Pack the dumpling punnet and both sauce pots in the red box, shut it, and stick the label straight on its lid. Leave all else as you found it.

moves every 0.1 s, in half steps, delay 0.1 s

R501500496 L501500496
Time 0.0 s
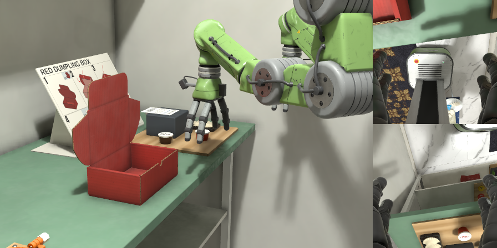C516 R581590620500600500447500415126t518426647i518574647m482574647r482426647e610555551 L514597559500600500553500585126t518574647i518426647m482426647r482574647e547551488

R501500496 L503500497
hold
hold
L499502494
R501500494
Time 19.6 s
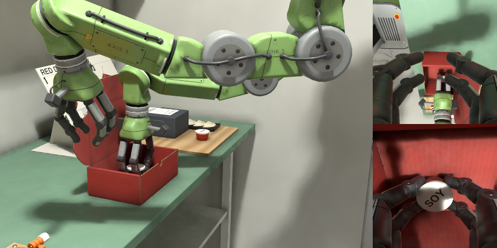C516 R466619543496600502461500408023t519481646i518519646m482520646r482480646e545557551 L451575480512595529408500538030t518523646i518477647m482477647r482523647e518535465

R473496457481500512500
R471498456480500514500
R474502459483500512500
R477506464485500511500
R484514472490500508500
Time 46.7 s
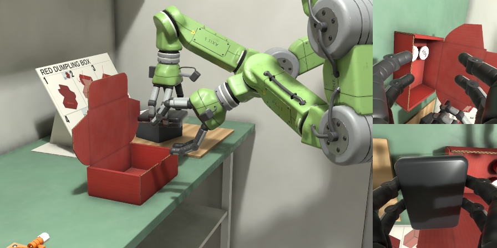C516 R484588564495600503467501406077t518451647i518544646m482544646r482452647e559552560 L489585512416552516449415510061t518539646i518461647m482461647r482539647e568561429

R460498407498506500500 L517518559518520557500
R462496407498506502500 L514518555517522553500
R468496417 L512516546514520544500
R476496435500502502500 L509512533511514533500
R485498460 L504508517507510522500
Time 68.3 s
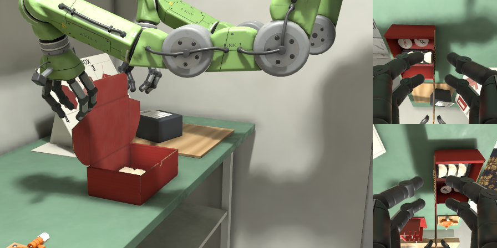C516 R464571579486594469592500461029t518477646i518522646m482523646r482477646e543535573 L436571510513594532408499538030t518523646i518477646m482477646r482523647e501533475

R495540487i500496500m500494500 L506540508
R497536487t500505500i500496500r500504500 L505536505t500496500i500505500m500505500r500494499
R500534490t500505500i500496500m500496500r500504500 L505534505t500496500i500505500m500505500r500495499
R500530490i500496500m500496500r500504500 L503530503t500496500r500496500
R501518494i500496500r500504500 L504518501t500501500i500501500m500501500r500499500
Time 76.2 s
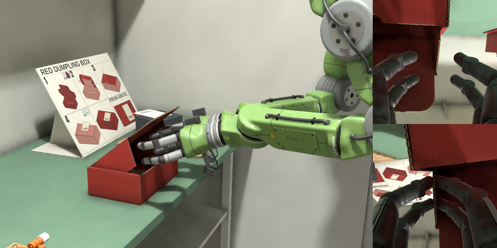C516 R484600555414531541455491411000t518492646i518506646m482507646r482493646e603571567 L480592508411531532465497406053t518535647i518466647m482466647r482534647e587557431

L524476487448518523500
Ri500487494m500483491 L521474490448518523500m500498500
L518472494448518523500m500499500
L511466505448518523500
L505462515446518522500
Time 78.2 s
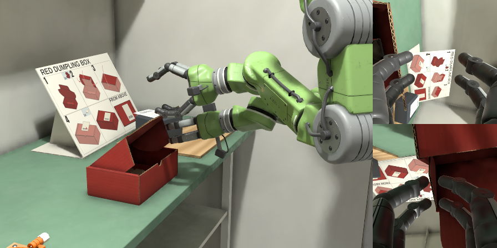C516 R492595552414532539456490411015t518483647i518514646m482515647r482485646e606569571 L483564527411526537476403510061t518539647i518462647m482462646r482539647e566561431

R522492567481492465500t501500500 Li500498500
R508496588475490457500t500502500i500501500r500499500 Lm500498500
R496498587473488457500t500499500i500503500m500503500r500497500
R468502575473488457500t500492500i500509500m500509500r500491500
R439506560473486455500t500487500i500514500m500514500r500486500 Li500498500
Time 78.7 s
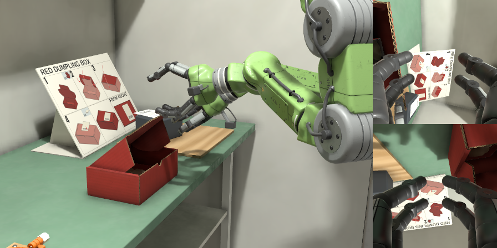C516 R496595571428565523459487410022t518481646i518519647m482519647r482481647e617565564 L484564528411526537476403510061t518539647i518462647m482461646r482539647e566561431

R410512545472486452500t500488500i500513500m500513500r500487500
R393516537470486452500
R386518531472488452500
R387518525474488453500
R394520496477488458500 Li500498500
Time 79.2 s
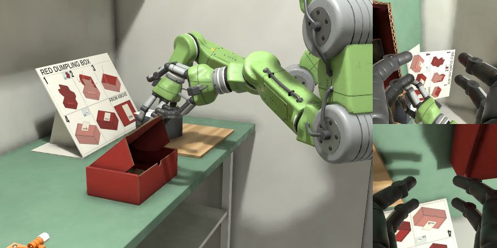C516 R471600582460591495463479409049t518467647i518533647m482533647r482467647e573564563 L483564528411526537476404510062t518539647i518461646m482461646r482539647e566561431

R400524461479490464500
R419526426485494474500
R438526402491496484500 Lm500499501
R454530389494498490500
R458530388495498493500
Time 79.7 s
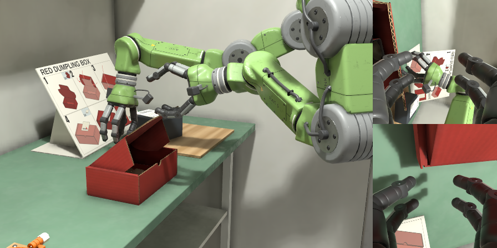C516 R449606567486597479463475410050t518467647i518533647m482533647r482467647e536548568 L483564528411526537476404510062t518539647i518461646m482461647r482539647e566561430

R465526404497498495500
R471522421498498498500
R488518444498500498500
R506512464 Li500498501m500498500
R513508480
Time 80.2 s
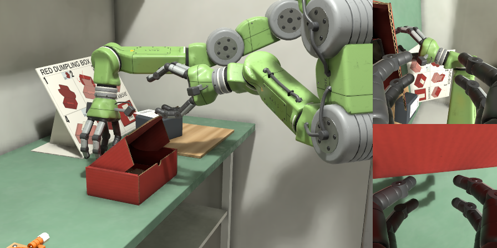C516 R442610548491597476463474411050t518467647i518533647m482533647r482467647e524539560 L483564527411526537476403510062t518539647i518461646m482461647r482539647e566561430

Lm500498499
hold
Li500498500
L499504496
L506512491504500511500
L515522487509500525500
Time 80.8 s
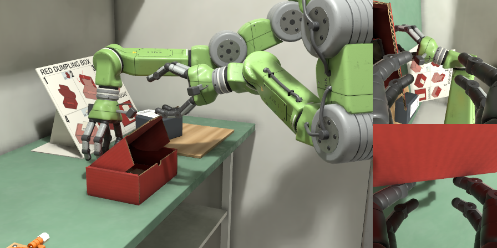C516 R443611547490597476463474411050t518467647i518533647m482533647r482467647e525541559 L483564528411526537476403510062t518539647i518461647m482461646r482539647e566561430

L522532485514500536500
L522534486517502541500i500497500
L519538490516502539500m500497501
Ri500501500 L514544493515500532500
L505548497511500523500i500494500
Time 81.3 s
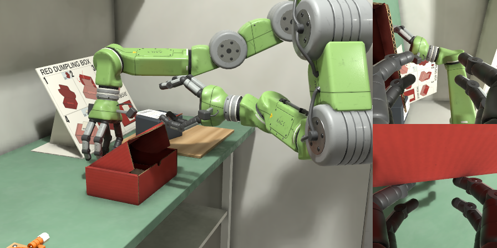C516 R443611547490597476463474411050t518467647i518533647m482533647r482467647e525541559 L489569525408497539503400499059t518539647i518464646m482464646r482539647e560560423

Rt501500500 L498550500505502513500i500492500m500493501
L489548504501500504500i500490500m500490501
L482542506500500498500i500490501m500490501
L480536506496500489500i500492501m500492501
L478532505494500482500
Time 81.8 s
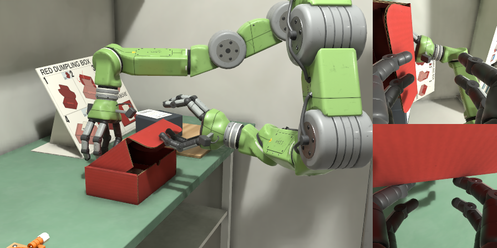C516 R443611547490597476463474411050t518467647i518533647m482533647r482467647e525541559 L489580525409488539511401495063t518539647i518460646m482460647r482539647e559563427

L472526506488500473500m500497500
L470520507484500463500i500498500m500498500
L469512509483500457500i500499500m500499500
Ri500501500 L469510509483500457500t500498500m500499500r500498500
L469508509481500457500t500495500i500504500m500504500r500495500
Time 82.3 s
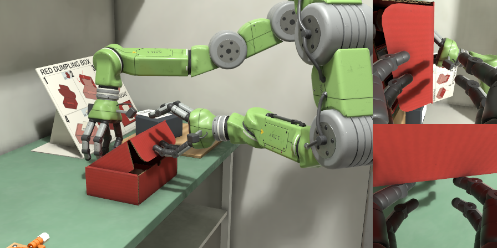C516 R443611547490597476463474411050t519467647i518533646m482533647r482467647e525541559 L482587528409518538484402507065t518539647i518458647m482459647r482539647e566563431

L469510509482500455500t500494500i500506500m500506500r500494500
L475512509485502460500t500490500i500512500m500511500r500494500
L480514506487502466500t500495500i500512500m500510500r500495500
L489518502489500475500t500495500i500505500m500505500r500495500
Rt500501500 L498520498494500482500i500505500m500504500r500495500
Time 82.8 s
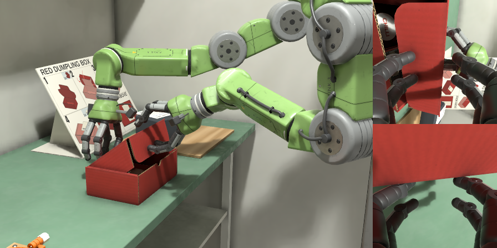C516 R443611547490597476463474411050t519467647i518533646m482533647r482467647e525541559 L476590531422554533451416521046t518530647i518467647m482469646r482532647e568565444

L503524495495500487500t500496499i500504499m500503499r500495499
Ri500501501 L503524495495498487500t500492498i500511497m500509498r500490497
L503526495494498488500t500490498i500513497m500512498r500488497
L503526495494500488500i500510498m500511498r500490498
Ri500501500 L504526493495500487500t500496500i500503500m500505500r500496500
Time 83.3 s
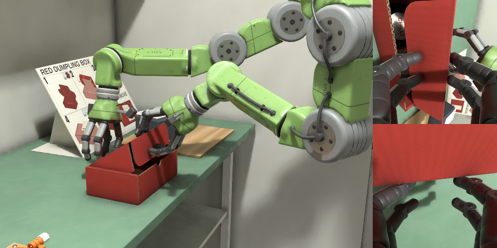C516 R443611547490597476463474411050t519467647i518533647m482533647r482467647e525541559 L477595531430565530440424525032t518524646i518476645m482476645r482524645e567566449

L506524491493500484500t500499500m500502500r500499500
L506520491491498477500t500501500m500500499r500501500
L506516491488498473500t500501500i500499500m500499500r500501500
L508514492486500470500t500502500m500499500r500502500
Rt500499500 L510516492487500468500t500502500i500497500m500497500r500502500
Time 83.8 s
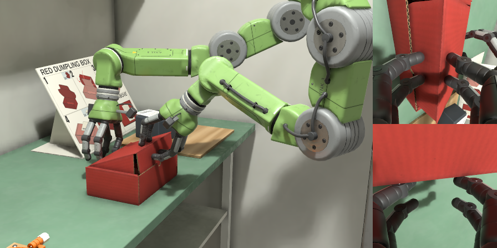C516 R443611547490597476463474411050t519468647i518533647m482533647r482467647e525541559 L479599530442577525429437530028t518523645i518478645m482478645r482522645e564567454

L512520491491500475500t500503500i500497500m500497500r500503500
L517528489495500485500t500504500i500495500m500495500r500504500
L517532489t500511501i500490501m500490501r500511501
Ri500499500 L512532491498500498500t500511500i500490501m500490501r500512501
L508528494t500510500r500512501
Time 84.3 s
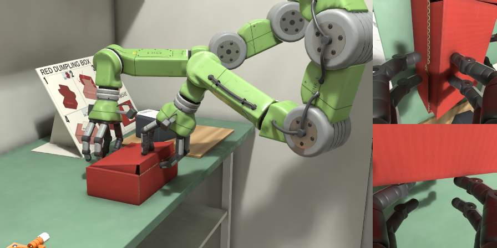C516 R443611546490597476463474411051t519467647i518534647m482533647r482467647e526542559 L482605528456588519419452534041t518530646i518472645m482472645r482530645e561567458

L503524495t500507500r500508501
L501522496i500498500m500498500
L501522496t500499501i500503500m500503500r500498501
Rt500501500 L500516498t500492500i500509499m500509499r500489499
Lt500491500r500487499
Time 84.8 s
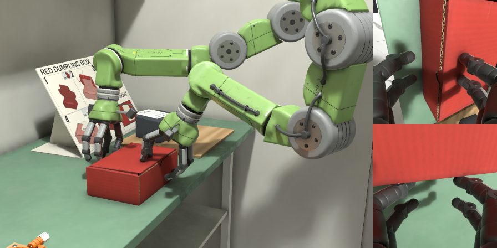C516 R443611546490597476463474411051t519467647i518533647m482533647r482467647e526541559 L483611527456588519419453534058t518540646i518466646m482466646r482541647e562567457

L501506496t500491499i500508499m500508499r500487499
Lt500492499i500505499m500505499r500486498
R500500498t500498500i500501500m500501500r500498500 L503504495t500497499i500499500m500499500r500492499
R494486507t500493500i500507500m500507500r500493500 L503486495499500496500t500501500i500495501m500495501r500495500
R487468522504502499500t500487500i500512500m500513500r500488500 L500466492499500494500i500494501m500494501r500498500
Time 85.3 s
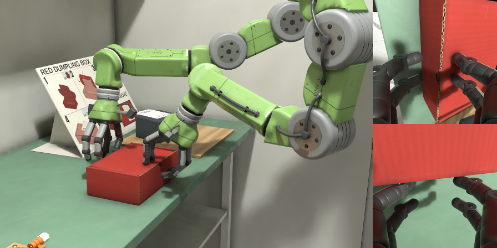C516 R443611547490597476463474411050t519467647i518533647m482533647r482467647e526541559 L483610528456588519419452534039t518530646i518475645m482475645r482533646e562567457

R493452550509504496500t500484500i500517500m500517500r500483500 L476450486506502485500t500505501i500492501m500492501r500504501
R507444576514508493500t500482500i500518500m500518500r500482500 L454450477509504469500t500513501i500485501m500485501r500514501
R523446596514510493500t500482500i500519500m500519500r500481500 L433456472512508456500t500519501i500479501m500479501r500521501
R532456610514510493500t500483500i500519500m500519500r500481500 L419464469516510450500t500517500i500481500m500481500r500519500
R539476616512510492500t500481499i500519499m500519499r500481499 L413470468518510449500
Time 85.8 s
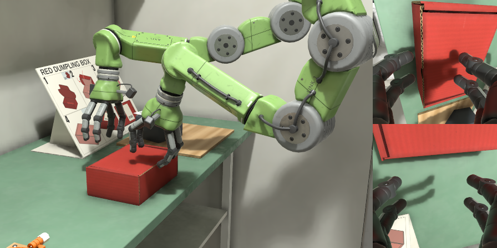C516 R445598565492599485457483411101t519441647i518558647m482558647r482442647e526538566 L474599523481594527411472535075t518546647i518455647m482455647r482545647e546565470

R545490617510512494500t500490500e524498555 L415472466516508450500e407478530
R551498616508512494500t500495500 L433476472513506460500
R555500617507512495500t500497500m500502500r500498500 L454482479510506467500
R557502616507512495500t500498500 L476490486504504482500
R557500618507512495500 L495496493501502494500
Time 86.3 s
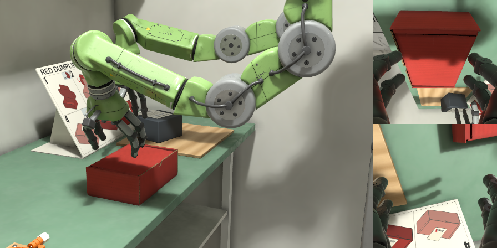C516 R457595597495600493447491416126t519426647i518574646m482574646r482426646e534540577 L457593518517591539408501539090t518553647i518447647m482447646r482553647e519555475

R555500617508512494500 L503500497
R553500617506512493500
R549500610505512495500
R545502601507510495500
R537500578507508497500
